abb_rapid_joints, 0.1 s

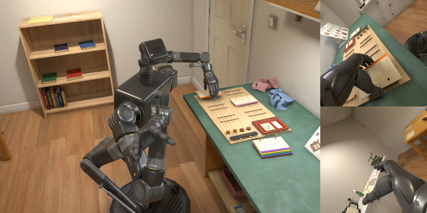R joints 61 33 -3 137 127 113 -84, 379 -479 392, 78 -62 4, -62 -78 0, 96, tips 15 -12 123, 21 106 124, 4 106 125, -13 107 122, -28 104 102. L joints 99 133 -93 112 125 -74 -74, 185 516 42, 1 -1 -100, -69 72 -2, 89, tips 15 6 124, 21 -97 125, 4 -99 125, -13 -98 121, -27 -91 109. Torso joints 180. Base. Camera 758 -1066 955, -44 74 -51, 88 48 -6
T_ROB_R: MoveAbsJ [60.6,32.6,-2.9,137.0,127.5,113.0,-84.2], vmax, fine, tool0;
T_ROB_R: g_MoveTo 96.0;
T_ROB_R: Set_thumb [14.9,-12.0,123.1];
T_ROB_R: Set_index [21.1,105.7,124.2];
T_ROB_R: Set_middle [3.9,106.2,125.3];
T_ROB_R: Set_ring [-12.6,106.7,121.6];
T_ROB_R: Set_little [-28.1,104.4,102.2];
T_ROB_L: MoveAbsJ [99.4,133.3,-92.7,112.0,125.3,-74.2,-73.5], vmax, fine, tool0;
T_ROB_L: g_MoveTo 89.0;
T_ROB_L: Set_thumb [15.2,6.0,123.9];
T_ROB_L: Set_index [20.9,-97.4,125.2];
T_ROB_L: Set_middle [4.1,-98.7,125.0];
T_ROB_L: Set_ring [-12.5,-97.5,121.2];
T_ROB_L: Set_little [-27.4,-90.5,108.7];
Set_torso [179.5];
Set_base [0.0,0.0,0.0];

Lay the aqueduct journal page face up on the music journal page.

T_ROB_L: MoveAbsJ [99.4,133.3,-92.6,111.8,125.3,-74.3,-73.6], vmax, fine, tool0;
T_ROB_L: g_MoveTo 74.0;
T_ROB_L: Set_thumb [16.2,0.0,124.9];
T_ROB_L: Set_index [20.8,-94.3,125.8];
T_ROB_L: Set_middle [4.1,-98.7,125.1];
T_ROB_L: Set_ring [-12.0,-96.5,121.5];
T_ROB_L: Set_little [-28.0,-92.9,107.8];
